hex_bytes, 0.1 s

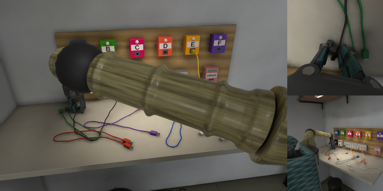R -337 506 902, 1 99 14, -100 0 7, 30. Base. Camera 527, -1 44 90, 100 3 0

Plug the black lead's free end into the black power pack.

800800800800800800BB9800800800
